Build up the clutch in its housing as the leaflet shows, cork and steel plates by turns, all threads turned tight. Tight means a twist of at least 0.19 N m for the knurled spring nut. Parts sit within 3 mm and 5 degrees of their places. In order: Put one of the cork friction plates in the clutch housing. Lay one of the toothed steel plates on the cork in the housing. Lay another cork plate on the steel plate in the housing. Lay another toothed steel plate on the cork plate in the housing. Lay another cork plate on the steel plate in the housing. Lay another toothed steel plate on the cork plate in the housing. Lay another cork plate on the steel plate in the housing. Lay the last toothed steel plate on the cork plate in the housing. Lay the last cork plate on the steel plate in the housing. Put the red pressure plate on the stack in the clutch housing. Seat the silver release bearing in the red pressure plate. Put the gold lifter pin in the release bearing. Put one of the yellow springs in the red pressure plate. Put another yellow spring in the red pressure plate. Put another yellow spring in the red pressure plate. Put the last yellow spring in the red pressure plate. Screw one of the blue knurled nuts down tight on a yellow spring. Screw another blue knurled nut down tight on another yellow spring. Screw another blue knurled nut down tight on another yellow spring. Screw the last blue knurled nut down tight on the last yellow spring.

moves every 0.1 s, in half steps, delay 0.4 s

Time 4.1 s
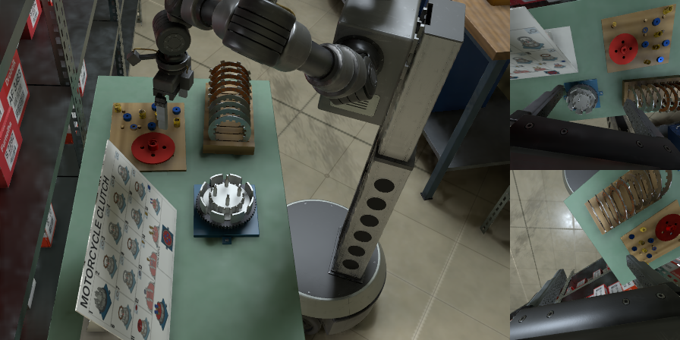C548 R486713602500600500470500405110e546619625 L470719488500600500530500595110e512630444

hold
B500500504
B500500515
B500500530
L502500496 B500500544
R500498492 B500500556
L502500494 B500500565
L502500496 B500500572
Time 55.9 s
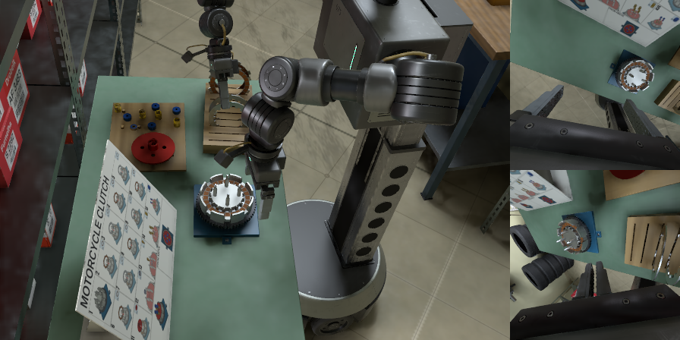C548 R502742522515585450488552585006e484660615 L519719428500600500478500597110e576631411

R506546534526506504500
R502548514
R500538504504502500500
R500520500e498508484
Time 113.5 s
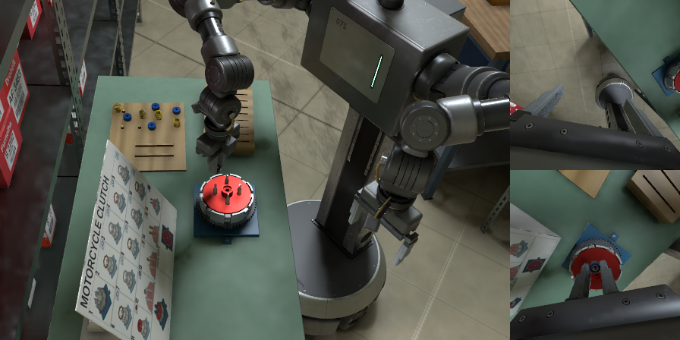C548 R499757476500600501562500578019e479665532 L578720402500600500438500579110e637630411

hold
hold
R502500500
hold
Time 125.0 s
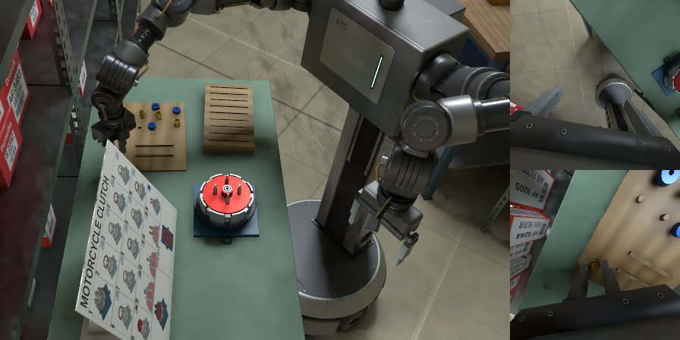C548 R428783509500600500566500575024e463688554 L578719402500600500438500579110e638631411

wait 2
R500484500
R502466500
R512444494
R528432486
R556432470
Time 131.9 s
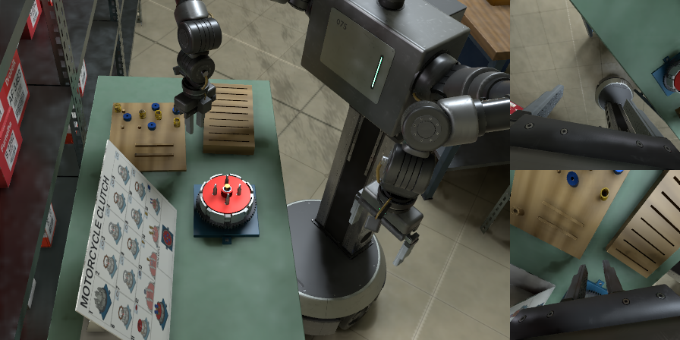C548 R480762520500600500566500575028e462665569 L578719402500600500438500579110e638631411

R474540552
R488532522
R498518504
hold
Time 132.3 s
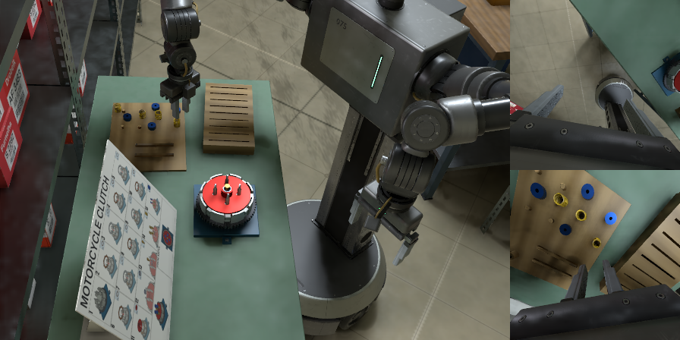C548 R469770543500600500566500575028e459672593 L578719402500600500438500579110e638631411

hold
hold
hold
hold
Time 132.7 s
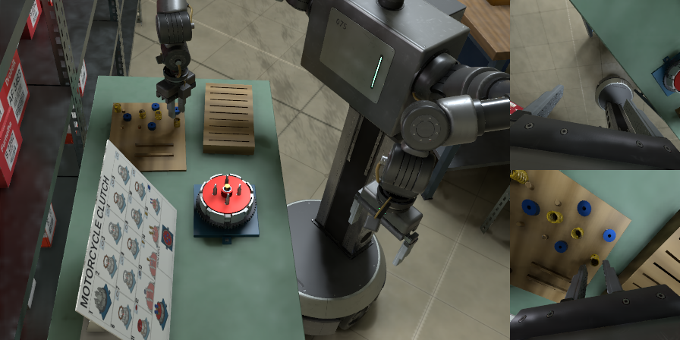C548 R466776548500600500566500575028e459677600 L578720402500600500438500579110e638631411

hold
hold
R500506500
R498516498
R498528498
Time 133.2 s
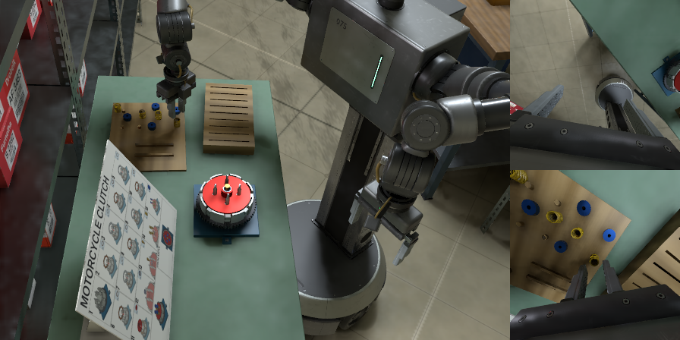C548 R466776548500600500566500575028e459677600 L578719402500600500438500579110e637631411

R498536498e496536498
R500534500
R500524502
R500512500
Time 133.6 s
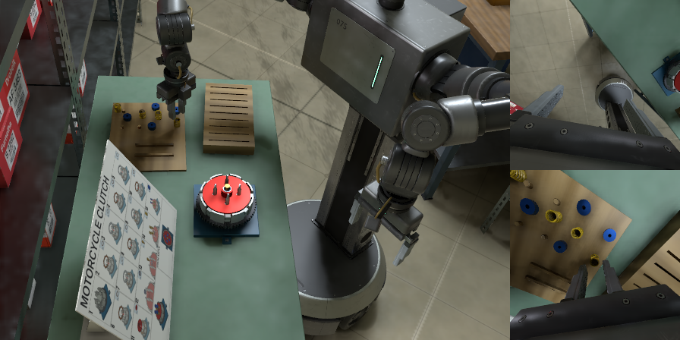C548 R466777547500600500566500575028e459678599 L578719402500600500438500579110e637631411

hold
hold
hold
R500500500500502500480
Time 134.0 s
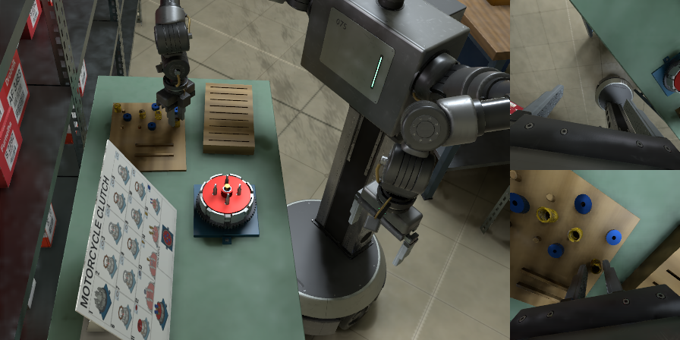C548 R466784547500600500566500575028e458683599 L578719402500600500438500579110e638630411

hold
hold
hold
hold
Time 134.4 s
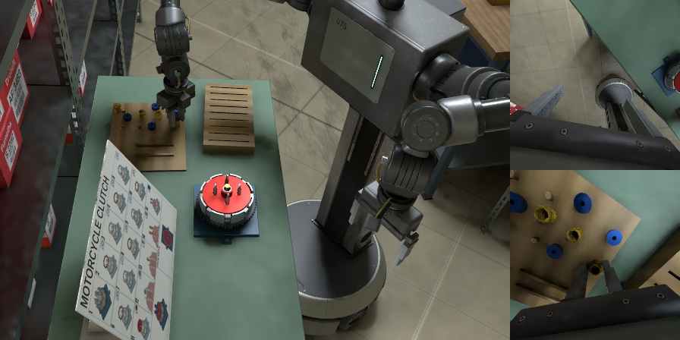C548 R466784547500600500566500575028e458684599 L578719402500600500438500579110e637630411

hold
R500484502
R502464498
R506442486500502498500
R514430468500506498500
R528432438500510500500
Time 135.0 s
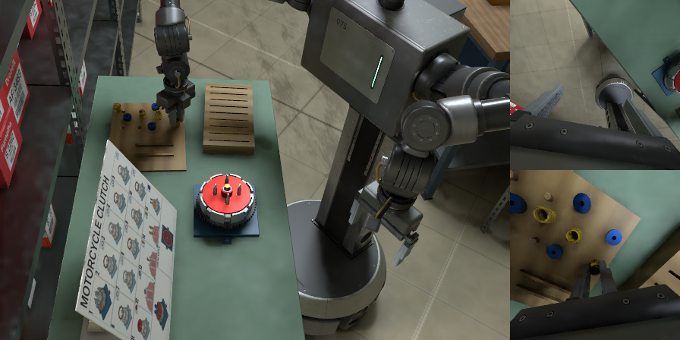C548 R466784547500600500566500575018e458684599 L578719402500600500438500579110e637630411

R542442408500516500500
R549450392502518500500e505460386
R551450386502520500500e513458380
R551450386500520500500e521462386
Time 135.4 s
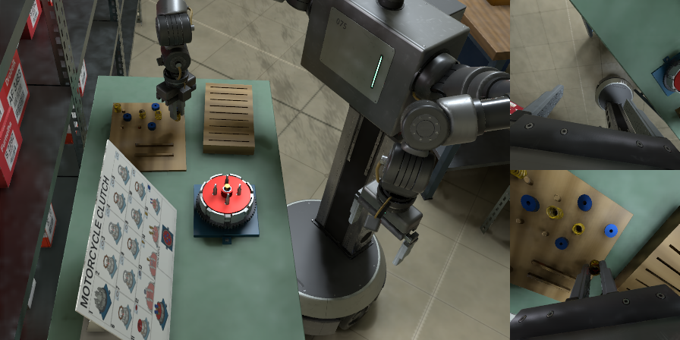C548 R467774544501600500568500573018e458678598 L578719402500600500438500579110e637630411

R551452388498520500500e531456390
R549454390498520500500e543450390
R549458386500520500500e549458390
R553474384500520498500e551484390
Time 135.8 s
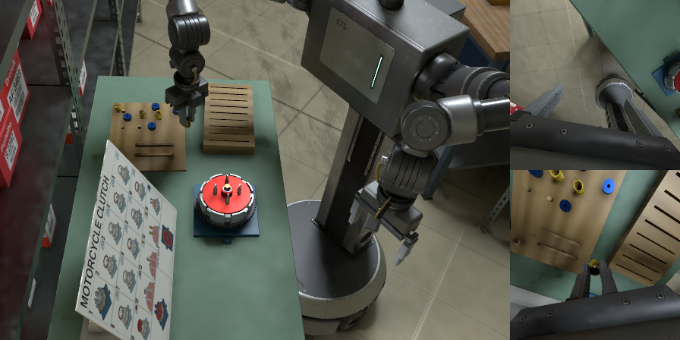C548 R476763524500600501576500565018e460670577 L578720402500600500438500579110e637630411

R553488382500520500500e553500392
R553500382498520500500e559512392
R553506384498520500500e565518396
R549510390498518500500e570520404
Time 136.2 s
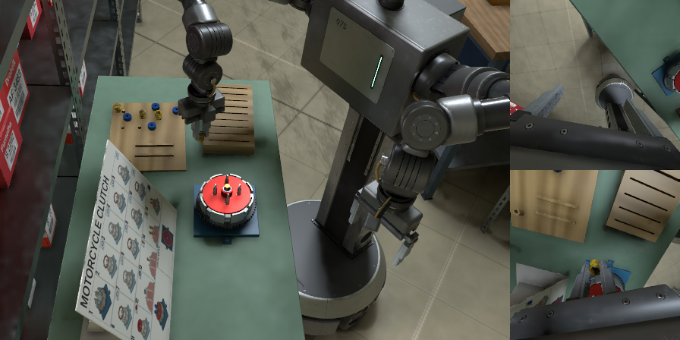C548 R487753501500600500585500553018e468661554 L578719402500600500438500579110e637631411

R544514406498516500500
R528518438498510500500
R512518472498506500500
R500514494
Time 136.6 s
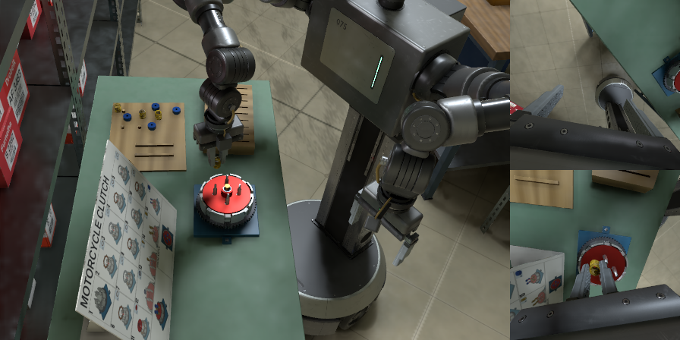C548 R499752476500600500592499540018e481662531 L578720402500600500438500579110e637630411

hold
hold
hold
hold
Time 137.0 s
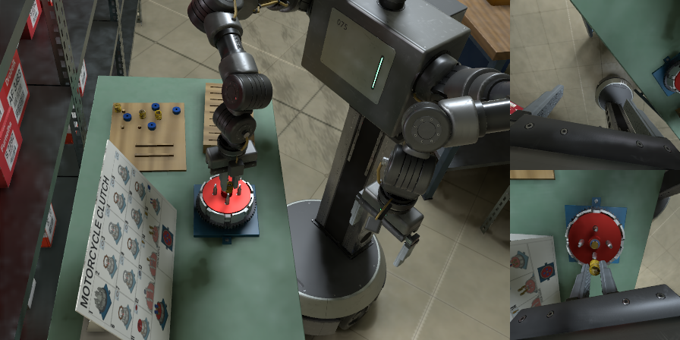C548 R506756462500600500595500532018e491666519 L578720402500600500438500579110e637631411

hold
R498504502
R500510502502500502500
R500522500
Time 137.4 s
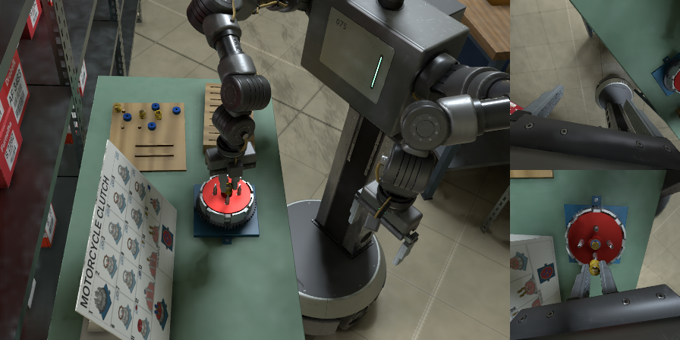C548 R505756462501600499595500531018e491667519 L578719402500600500438500579110e637631411

R500532498
R500540500
R500540500
R500532502
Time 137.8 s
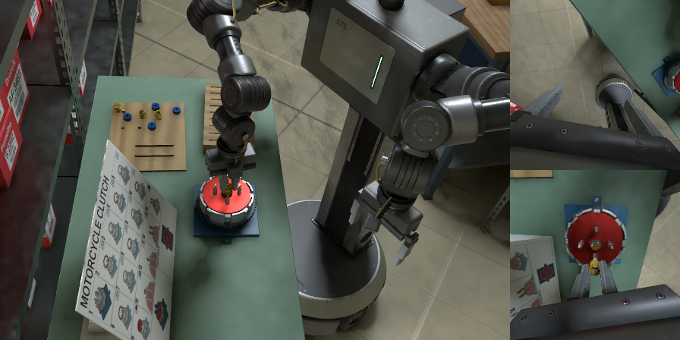C548 R505757462500600500595500532018e491668518 L578719402500600500438500579110e638631411

R500520500
R500510500
hold
hold
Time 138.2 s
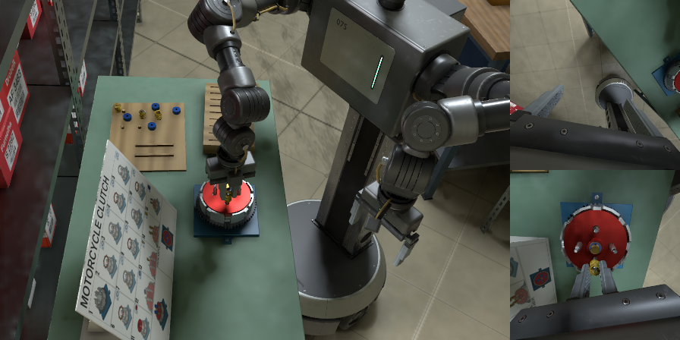C548 R505765462500600501595500532018e491673517 L578720402500600500438500579110e638631411

R500500502
hold
R500500500500500500510
hold
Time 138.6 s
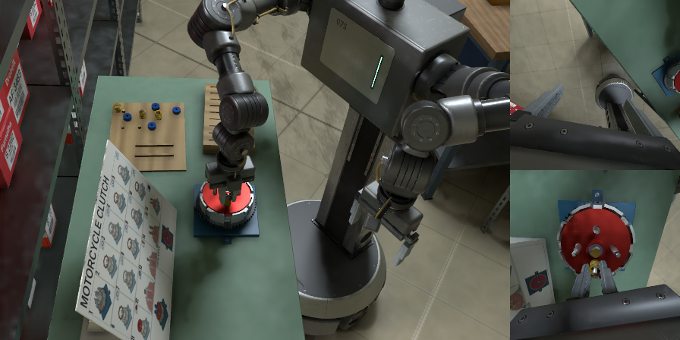C548 R505768462500600500595500532018e491675517 L578719402500600500438500579110e637631411

hold
hold
hold
R500498502
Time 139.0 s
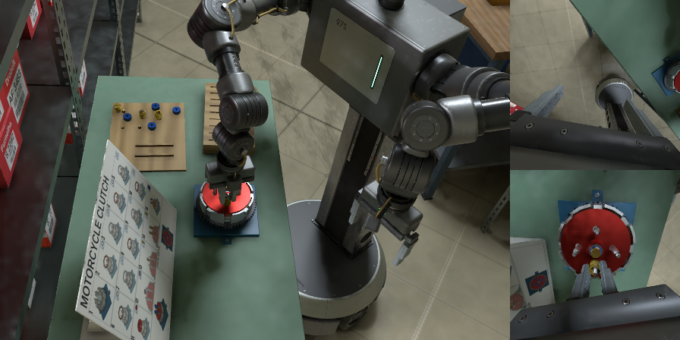C548 R505768462500600500595500532019e491675517 L578719402500600500438500579110e637631411

hold
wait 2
R500484500
R500468502
R492452516500498500500
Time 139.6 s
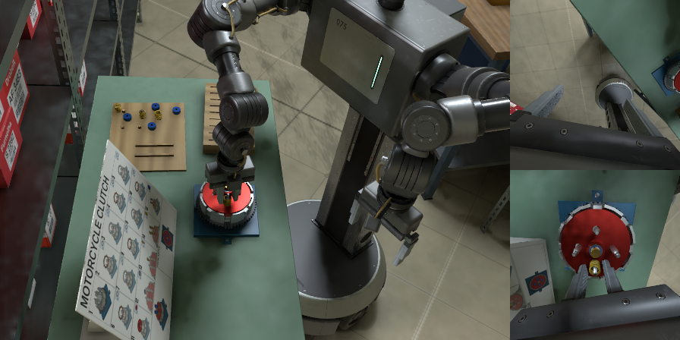C548 R505768462500600501595500532028e491675517 L578719402500600500438500579110e637631411

R480446536500494500500e474456536
R460460568500490500500e450456564
R444480594500484500500
R435494612500482498500
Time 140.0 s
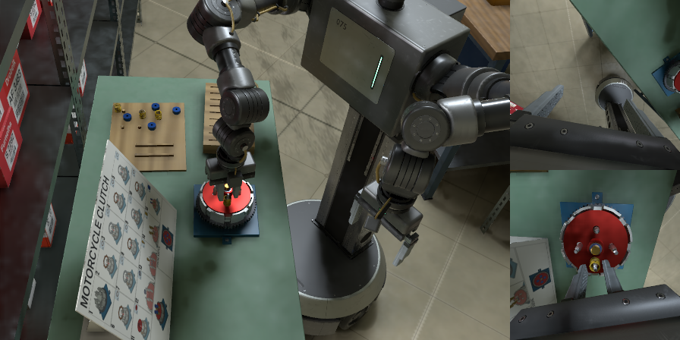C548 R505764462500600500595500532028e491673517 L578720402500600500438500579110e637631411

R435496614500482498500
R437498614502484500500e443486606
R439500610502484500500e453488604
R439510610502482500500e457496608
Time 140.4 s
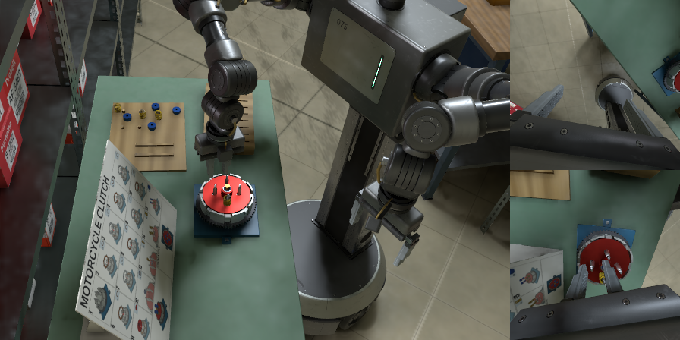C548 R496757477499600500592501540028e482665529 L578720402500600500438500579110e638631411

R439520610500482500500e463506608
R437528610500482500500
R437528610500482500500
R437530610502482500500
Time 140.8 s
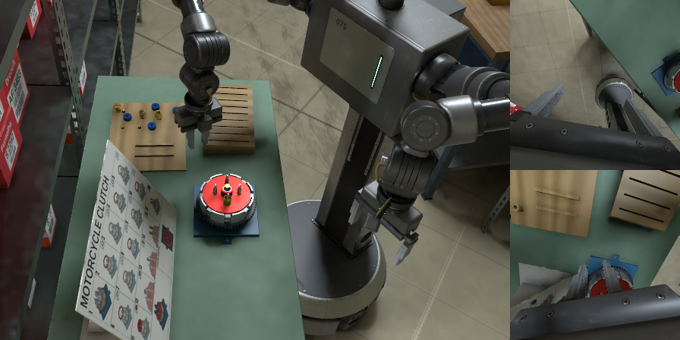C548 R483756500500600500586500551028e469663551 L578719402500600500438500579110e638631411

R439530610502482500500e489518606
R439530610502484500500e495518604
R439530608500484500500
R444536596500484500500e502538594
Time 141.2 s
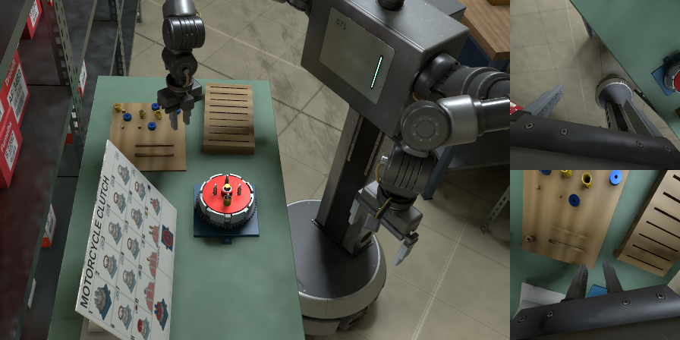C548 R469762523500600500579500562028e461665574 L578719402500600500438500579110e638631411

R454540580500486502500e504544574
R472538550502490502500
R490528520
R498516502
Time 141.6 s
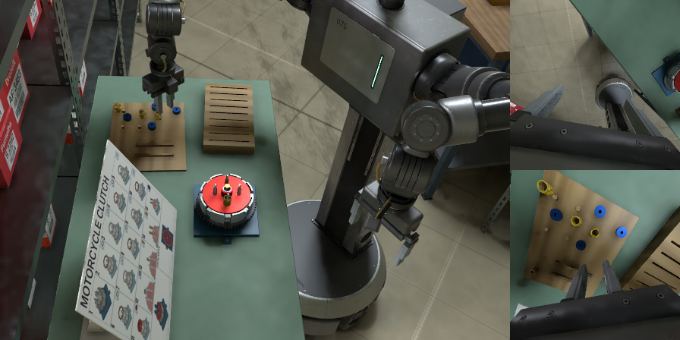C548 R456768545500600500571500571028e459670596 L578719402500600500438500579110e638630411

hold
hold
hold
hold
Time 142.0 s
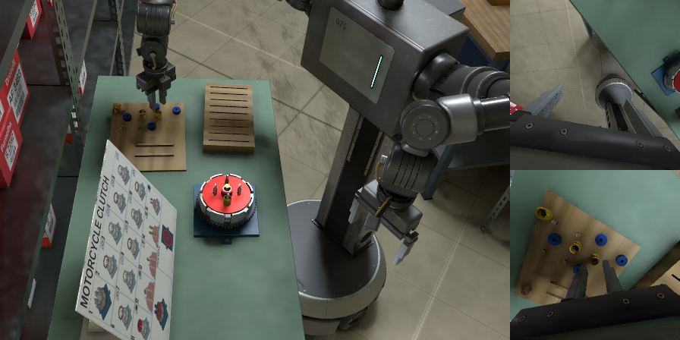C548 R451776554500600501566499575028e460677606 L578719402500600500438500579110e638631411

hold
hold
hold
hold
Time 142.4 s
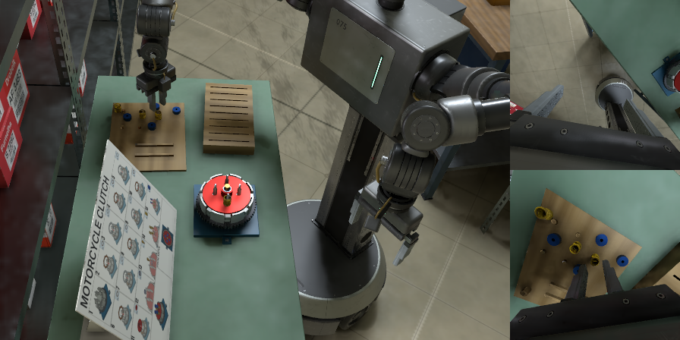C548 R451776554500600501566500575028e460677606 L578719402500600500438500579110e638631411

R500506500498500500500
R500516500
R500530500
R500538498498500500500e496536502
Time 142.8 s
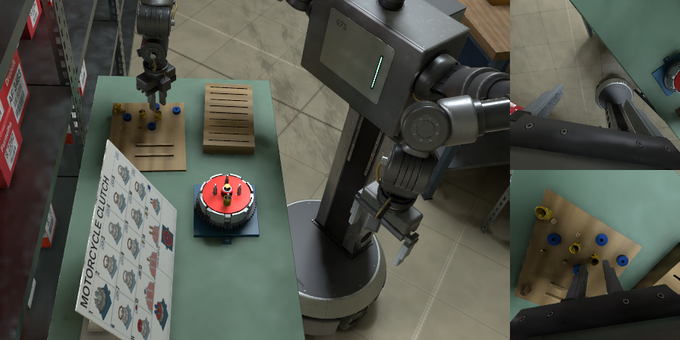C548 R451776554500600501566500575028e460677606 L578720402500600500438500579110e638631411

R500532498e498538502
R502524502e500524500
R500512502500500500500
hold
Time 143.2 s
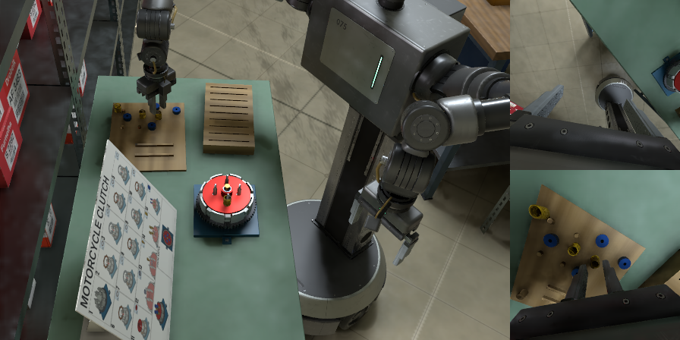C548 R451781554500600500566500575028e459681606 L578719402500600500438500579110e637630411

hold
hold
R500502500
hold
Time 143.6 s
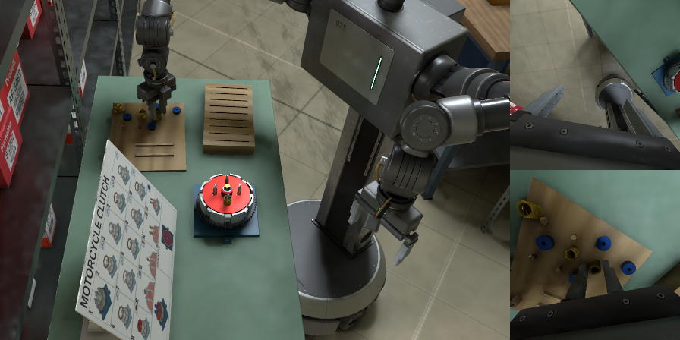C548 R451784554500600499566501575028e459684606 L578719402500600500438500579110e638631412

R500500500500500500480
hold
hold
hold
hold
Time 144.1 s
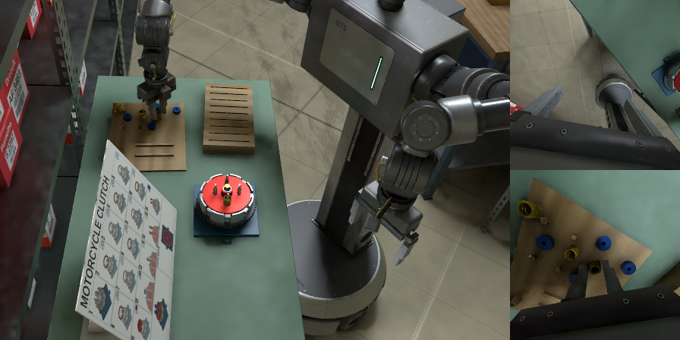C548 R451784554500600500566500575028e459684606 L578719402500600500438500579110e638631412

hold
R502484500
R502466498
R508446490500498500500
R518434474500496500500
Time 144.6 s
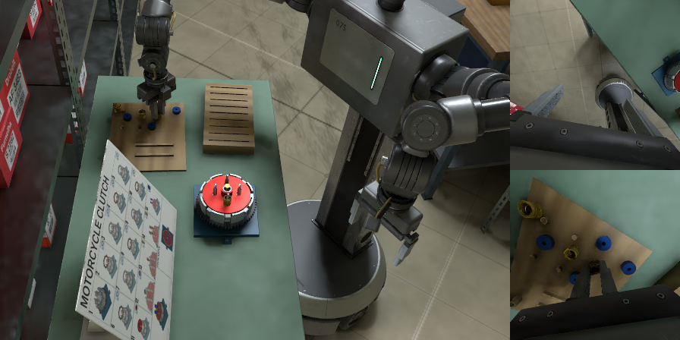C548 R451784554500600500566500575017e459684606 L578719402500600500438500579110e638631412

R538436446500490500500
R556444422502486498500e494458426
R568452406502482498500
R570456400500482500500
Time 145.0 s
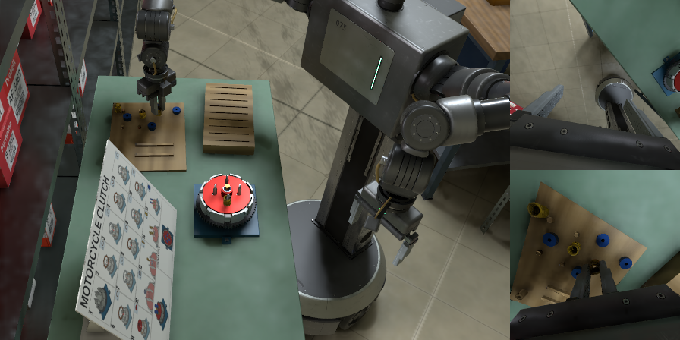C548 R452778553500600499566501575017e459681607 L578719402500600500438500579110e638631412

R572458402500482500500
R572456402500482500500
R572456404500482498500e523446392
R570458404500482498500e533440392
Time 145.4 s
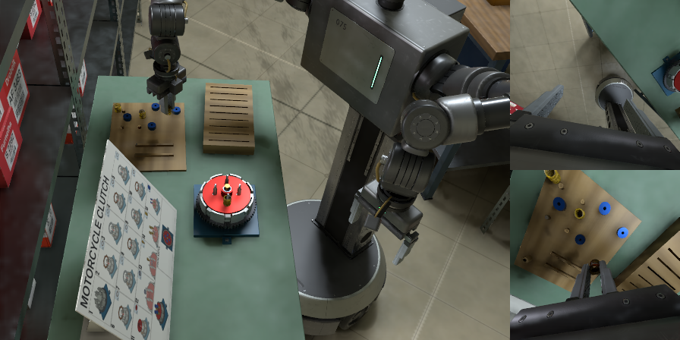C548 R462766539500600500559500581017e459673595 L578719402500600500438500579110e638631412

R570464400498482500500e537454396
R572474400498482500500e539480396
R572486398500482500500e545490392
R574498398500482500500e549500392
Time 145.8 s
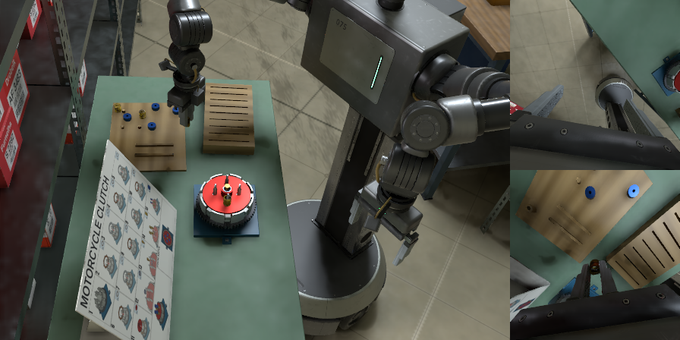C548 R477757519500600500548500588017e461666573 L578719402500600500438500579110e637631411

R575504396498482500500e557506392
R574504398498482500500e562508400
R568510406500484500500e564510410
R560514418500486500500e560516422
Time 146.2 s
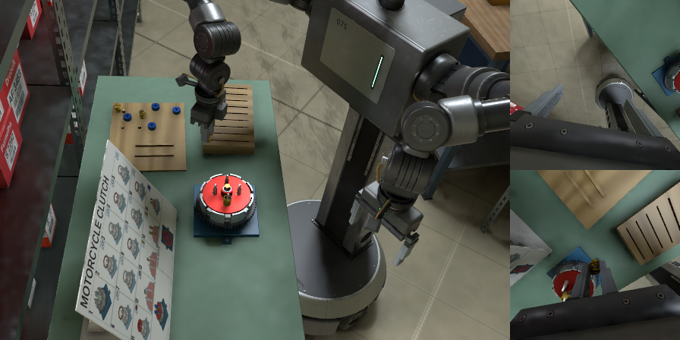C548 R492752498500600500536500593017e470659550 L578720402500600500438500579110e637631411

R538518448498490500500e538514452
R516518478
R502512496
hold
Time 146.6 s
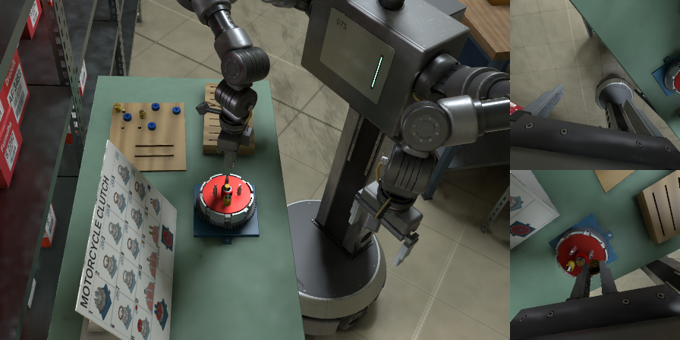C548 R508753477500600500524500597017e484660529 L578720402500600500438500579110e637630411

hold
hold
hold
R500504500
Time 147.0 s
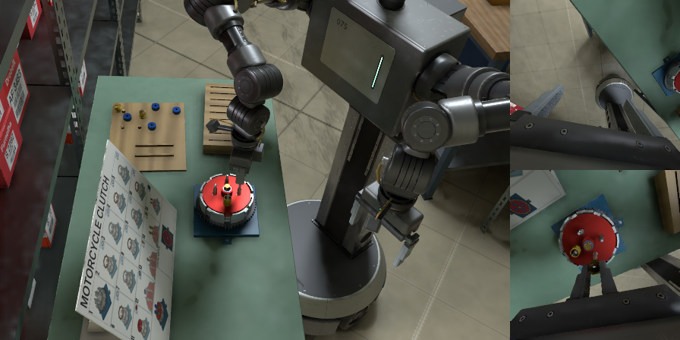C548 R513756470500600500520500598017e489663522 L578720402500600500438500579110e637630411

R500510502
R500522502
R500532500
R500540500
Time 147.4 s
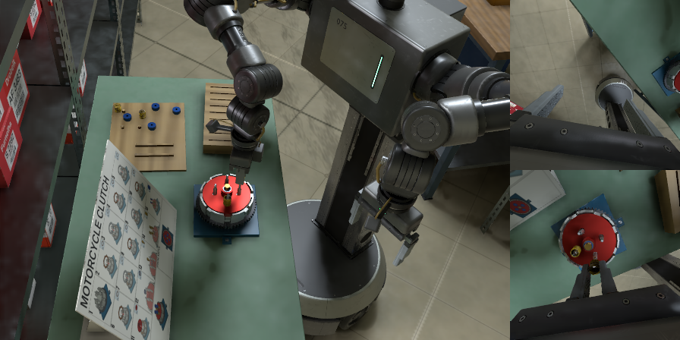C548 R513756470500600500520500598017e489663522 L578720402500600500438500579110e637630411

R500540500
R500532502
R500522502
R500510500
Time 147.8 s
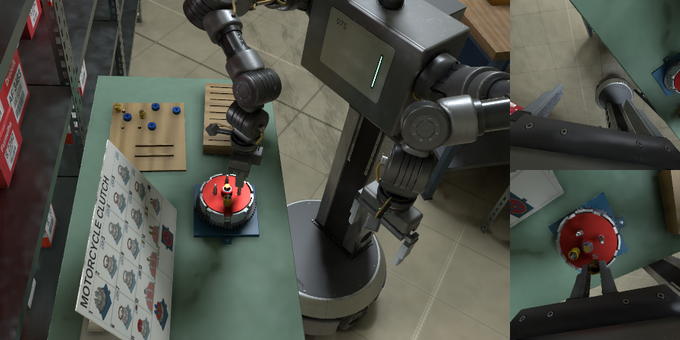C548 R513760470500600500520500598017e489666521 L578719402500600500438500579110e637630411

R500504500
hold
hold
hold
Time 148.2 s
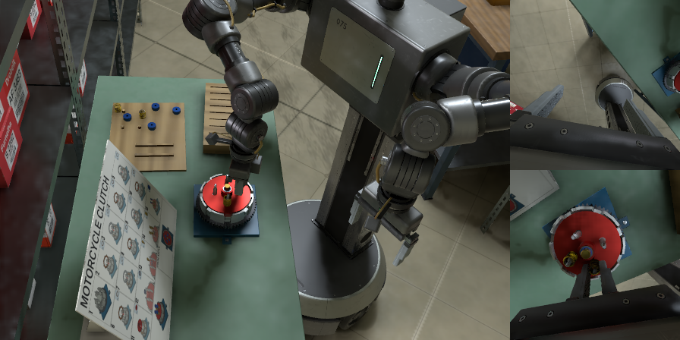C548 R513767470500600500520500598017e488671520 L578720402500600500438500579110e637630411

R500500500500500500510
hold
hold
hold
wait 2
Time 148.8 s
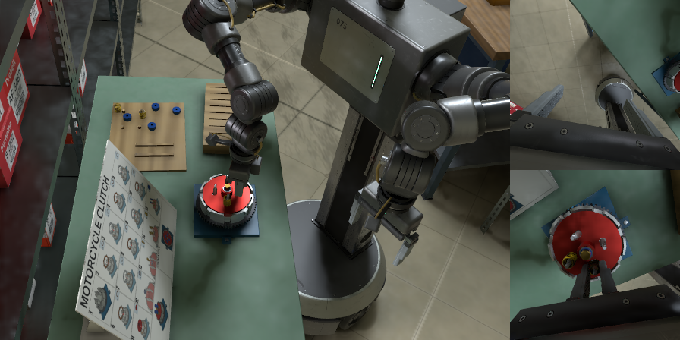C548 R513768470500600500520500598017e488672520 L578719402500600500438500579110e637630411

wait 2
R500482502
R498466504
R486450516
R472448534502502500500
R446462562500506500500e456464564
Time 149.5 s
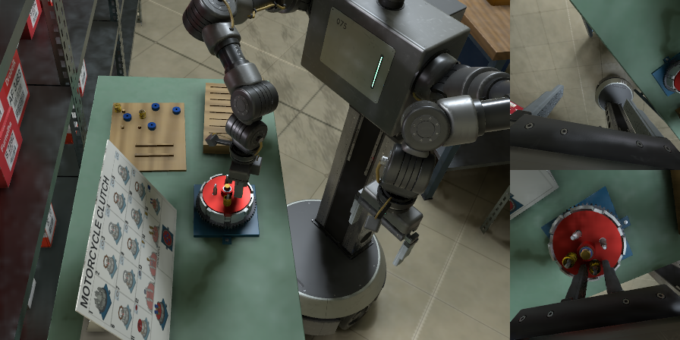C548 R513768470500600500520500598027e488672520 L578719402500600500438500579110e637630411

R426482588500508500500e438474588
R412492602500508500500
R412496602500508498500
R412498602500508498500
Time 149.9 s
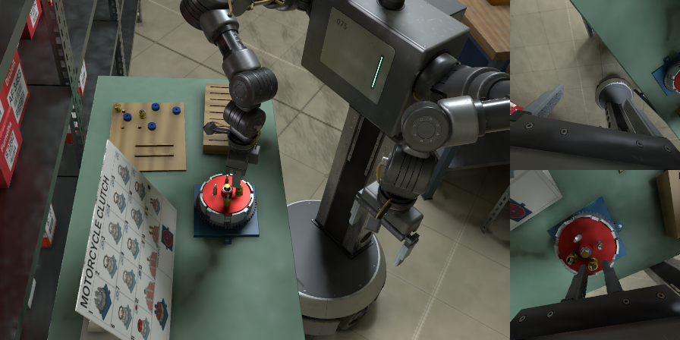C548 R510759473500600500520500598027e486665524 L578720402500600500438500579110e637630411

R414502602502510500500
R414510602502510502500e463502606
R414520600502508500500e469508604
R416526600500508500500e474516602
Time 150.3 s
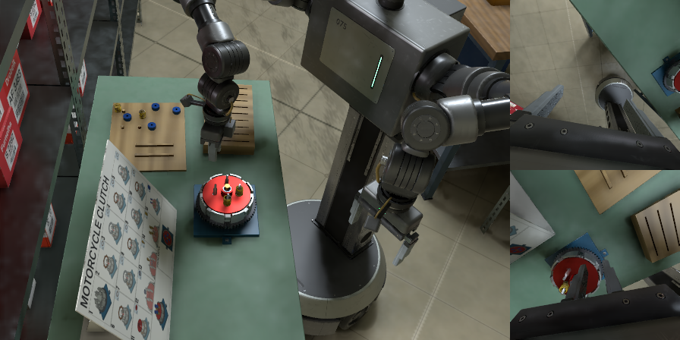C548 R493756492500600499526501597027e472662544 L578719402500600500438500579110e638631411

R416530600500508500500
R416530600500510500500
R416530600502510500500
R416530598502508502500e496522586
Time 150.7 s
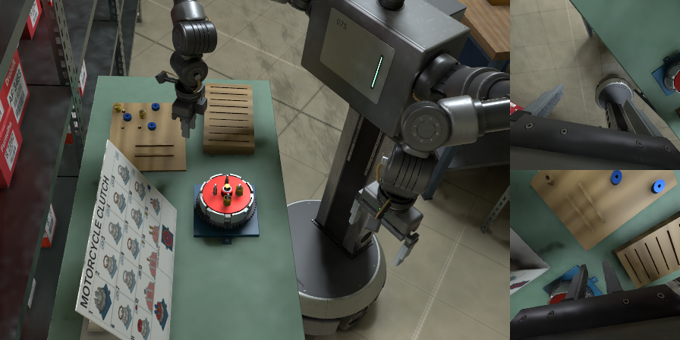C548 R475758513500600500532500595027e463663567 L578720402500600500438500579110e638631411

R416532596500508502500e500528582
R424534586500508502500e500542570
R438538574500508500500e500542552
R462538546e500528528
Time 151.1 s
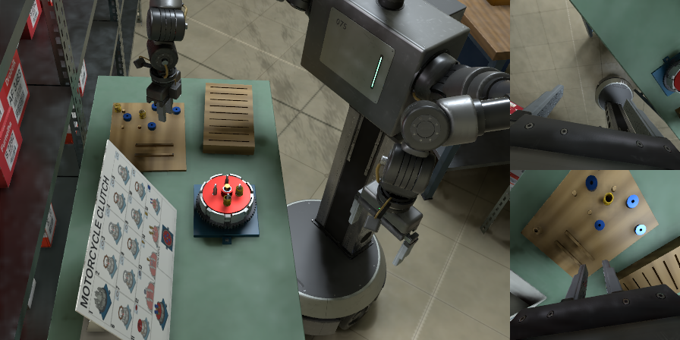C548 R455765536501600500539500592027e459669593 L578719402500600500438500579110e638630411

R484532520
R496516504
R500504498
hold
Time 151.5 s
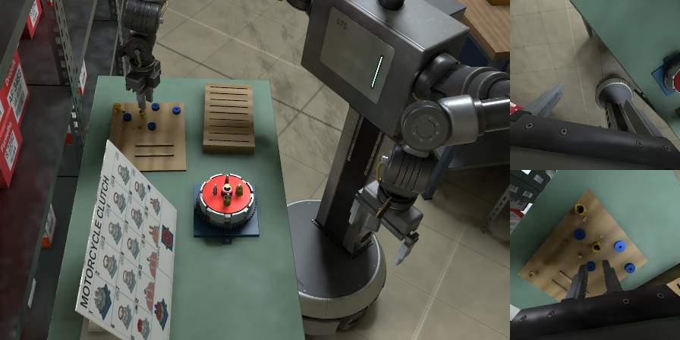C548 R442772551501600500543500590027e459675603 L578719402500600500438500579110e638630411

hold
hold
R500506498
R500514498
